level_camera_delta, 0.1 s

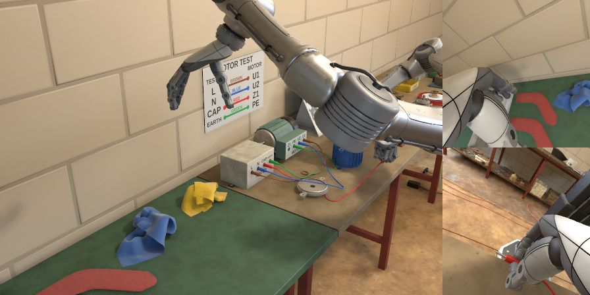R 609 771 1556, 8 99 8, 71 0 -71, 0, tips 18 42 121, 19 62 123, 7 48 68, -11 46 61. L -49 320 966, 0 100 0, 100 0 -7, 104, tips 9 10 133, 25 -112 135, 6 -113 135, -11 -113 131. Camera 833, -1 41 91, 100 2 0

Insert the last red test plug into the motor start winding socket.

R465474500500475499500t503531483i507470478m500500500r500500500 L499501500500500500500
